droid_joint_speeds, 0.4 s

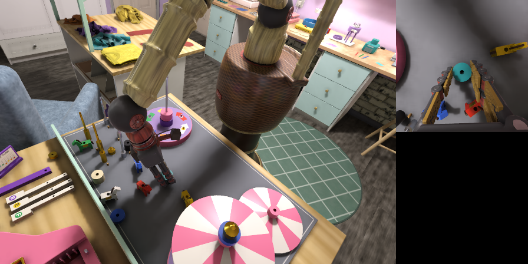R joints -34 49 25 63 11 58 27, 558 401 41, -31 0 -95, 0 100 0, 38. Torso joints 246. Camera 638 780 618, -29 -66 -70, -95 29 12

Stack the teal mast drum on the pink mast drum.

[0.06, -0.32, 0.01, 0.22, -0.03, 0.09, -0.03, 0.75, 0.000]
